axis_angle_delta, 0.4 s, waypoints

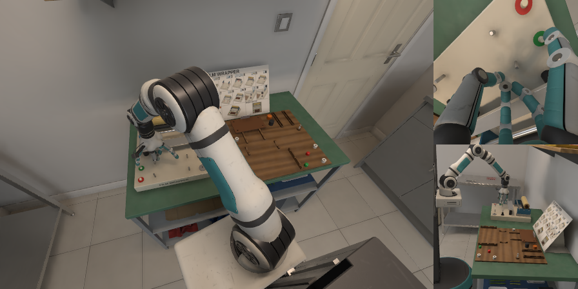R 596 175 115, -1 -1 -100, 97 -25 -1, 16, tips 0 -16 146, 89 -29 145, 9 13 146, -9 13 146, -90 -29 145. Base. Camera 11 154 818, 57 -29 -77, -45 -89 0

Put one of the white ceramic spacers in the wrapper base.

position: 0.7 2.9 -1.3; rotation: 0.91 -0.41 0.10 0.4; gripper: 0.2; thumb: 0.0 1.0 -0.5; index: 0.0 0.0 0.0; middle: -0.6 -0.9 -0.5; ring: 0.6 -0.5 -0.4; little: 0.0 0.0 0.0
base: 0.0 0.0 0.0
